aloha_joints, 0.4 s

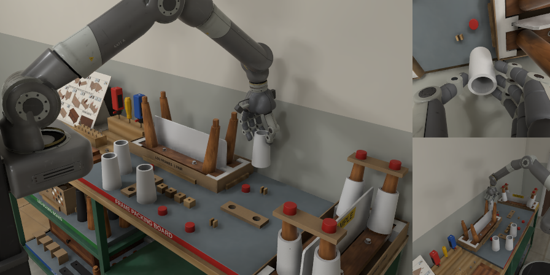R joints 15 51 11 74 -24 52 -98, 773 -95 990, 18 0 -98, 15 99 3, 49, tips 0 -36 176, 30 33 178, 0 37 179, -30 33 178. Torso joints 857. Base. Camera -206 -923 1515, 60 70 -39, 75 -66 0
[0.258, 0.899, 0.190, 1.293, -0.412, 0.916, -1.703, 0.32, 0.000, -0.036, 0.176, 0.030, 0.033, 0.178, 0.000, 0.037, 0.179, -0.030, 0.033, 0.178, 0.857, 0.000, 0.000, 0.000]

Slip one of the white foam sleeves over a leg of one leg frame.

[0.259, 0.787, 0.198, 1.242, -0.444, 1.114, -1.780, 0.30, 0.000, -0.034, 0.176, 0.030, 0.034, 0.178, 0.000, 0.034, 0.178, -0.030, 0.034, 0.178, 0.857, 0.000, 0.000, 0.000]
